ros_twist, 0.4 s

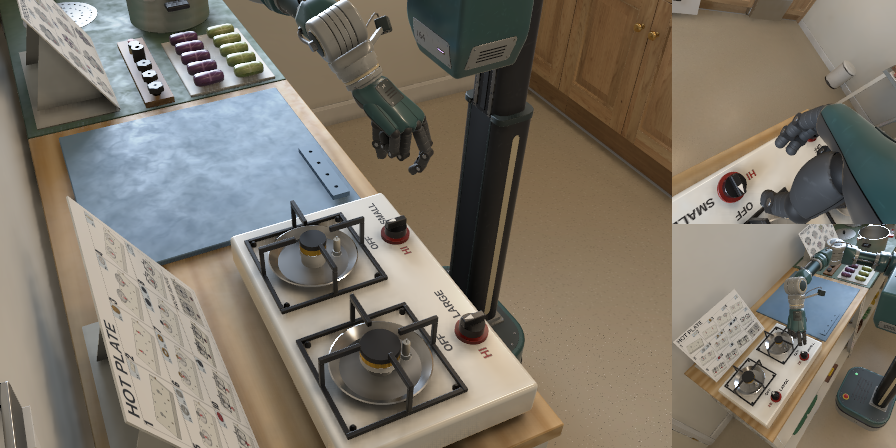R 342 308 1099, -1 0 -100, -50 87 0, 47, tips 15 16 125, 24 78 126, 6 78 125, -10 40 66, -22 39 60. Base. Camera 831 1126 1767, -32 -69 -65, -90 43 -2

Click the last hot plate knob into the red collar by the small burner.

finished: true
